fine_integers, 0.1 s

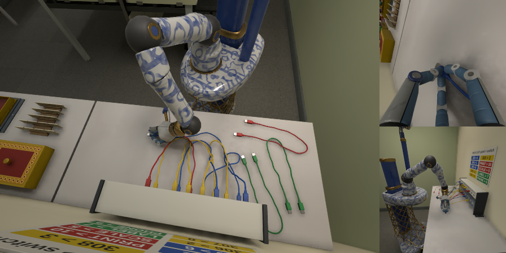R 487 -19 816, 30 -69 -66, -26 61 -75, 8, tips 0 -9 146, 13 4 146, -13 4 147. Base. Camera 629 330 1566, -32 -28 -90, -56 83 -5
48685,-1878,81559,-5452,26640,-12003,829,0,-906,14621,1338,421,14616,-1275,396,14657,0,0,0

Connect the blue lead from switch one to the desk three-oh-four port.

48698,-1869,82353,-5462,26664,-11969,0,0,-134,14206,-19,-26,13902,222,-101,13903,8,10,0
